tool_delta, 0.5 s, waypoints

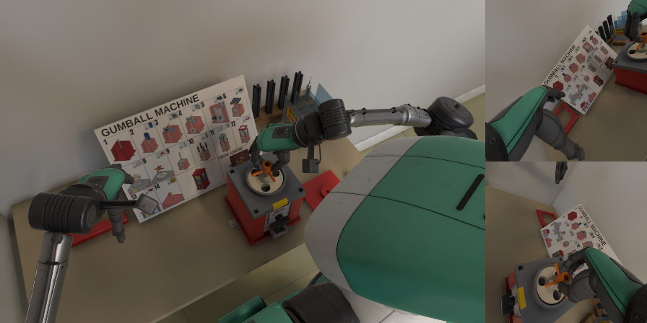R 66 683 446, -4 100 1, -95 -4 32, 15, tips 16 32 123, 24 62 125, 5 63 125, -10 43 56, -22 42 51. L -227 608 300, -1 100 0, 9 0 -100, 96, tips 15 16 121, 21 -108 123, 4 -110 123, -13 -111 119, -28 -108 100. Base. Camera 925, 1 83 56, 100 -1 0

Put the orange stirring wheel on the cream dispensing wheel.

R499500507500500500485t502517494i499492497m500491496r500500500l500500500 L500500500t500500500i500496497m500500500r500500500l500500500
